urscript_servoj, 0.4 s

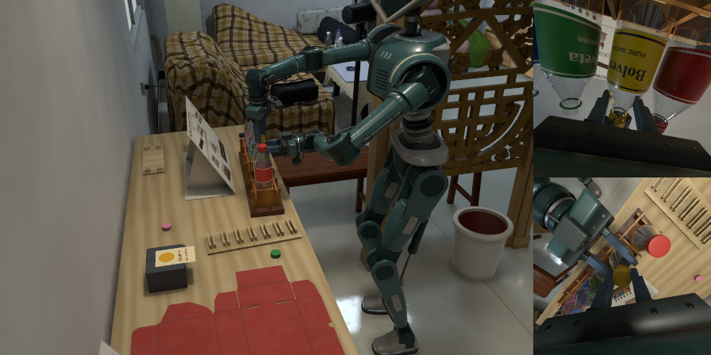R joints 86 -10 -83 42 -98 92 -102, 548 73 249, 0 0 -100, 44 90 0, 30. L joints 58 22 -102 98 -34 -91 -73, 549 73 206, 99 12 0, -12 99 0, 41. Torso joints 469. Base. Camera 522 1696 971, 1 -88 -48, -100 2 -4
servoj([1.5047, -0.1827, -1.4509, 0.7390, -1.7080, 1.6139, -1.7731]) # right
rq_move(185) # right
servoj([1.0130, 0.3909, -1.7723, 1.7139, -0.5870, -1.5839, -1.2689]) # left
rq_move(161) # left
set_torso([0.469])
set_base([0.000, 0.000, 0.0000])

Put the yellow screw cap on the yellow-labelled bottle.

servoj([1.4958, -0.1832, -1.4428, 0.7404, -1.7281, 1.6147, -0.8899]) # right
rq_move(254) # right
servoj([1.0139, 0.3906, -1.7711, 1.7137, -0.5853, -1.5834, -1.2709]) # left
rq_move(173) # left
